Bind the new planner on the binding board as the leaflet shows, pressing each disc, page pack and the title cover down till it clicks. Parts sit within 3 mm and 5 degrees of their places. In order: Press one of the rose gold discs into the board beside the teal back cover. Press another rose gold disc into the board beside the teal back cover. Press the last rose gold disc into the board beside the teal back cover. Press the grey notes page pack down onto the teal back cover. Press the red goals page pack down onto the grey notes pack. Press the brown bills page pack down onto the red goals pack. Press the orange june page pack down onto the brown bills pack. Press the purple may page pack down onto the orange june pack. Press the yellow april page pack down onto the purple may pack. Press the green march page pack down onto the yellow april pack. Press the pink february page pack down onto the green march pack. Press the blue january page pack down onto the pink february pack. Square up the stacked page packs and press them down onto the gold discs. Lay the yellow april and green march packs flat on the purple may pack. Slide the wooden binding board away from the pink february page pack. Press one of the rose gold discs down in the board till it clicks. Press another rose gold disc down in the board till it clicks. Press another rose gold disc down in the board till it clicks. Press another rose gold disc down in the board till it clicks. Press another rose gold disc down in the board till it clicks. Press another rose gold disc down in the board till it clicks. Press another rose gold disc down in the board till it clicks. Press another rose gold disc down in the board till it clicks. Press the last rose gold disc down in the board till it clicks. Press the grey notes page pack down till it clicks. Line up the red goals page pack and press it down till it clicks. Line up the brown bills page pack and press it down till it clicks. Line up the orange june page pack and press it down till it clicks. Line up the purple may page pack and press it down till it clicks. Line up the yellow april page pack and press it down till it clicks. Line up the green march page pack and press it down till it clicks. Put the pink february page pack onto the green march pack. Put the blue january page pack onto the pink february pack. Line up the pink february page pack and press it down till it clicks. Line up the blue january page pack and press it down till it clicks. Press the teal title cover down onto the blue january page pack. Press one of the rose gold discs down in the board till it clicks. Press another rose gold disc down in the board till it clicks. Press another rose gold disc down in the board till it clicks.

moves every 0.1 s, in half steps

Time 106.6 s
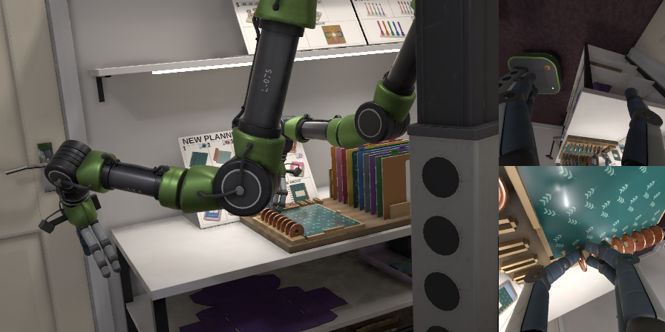C512 R511610635491590458541465416007t500489644i512513646m488513646e579545578 L414598523517598511444500583126t500575645i512426647m488426647e498553481

R529464509504502502500t500499500
R518448499504510502500t500498501i500501500m500501501
R509434489506518501500t500497501
R498426475509530500500t500497501
R491426463511536501500
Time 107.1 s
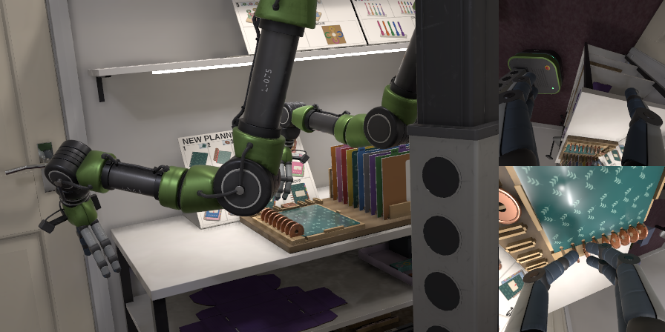C512 R515600635486592463533469411010t500486645i512514646m488514646e583548573 L414598523517598511444500583126t500575645i512426647m488426647e498553481

R482428457513542501500
R481430456513542500500
R479430455513542500500m500501500
R479430455513542500500
R479430455513544501500
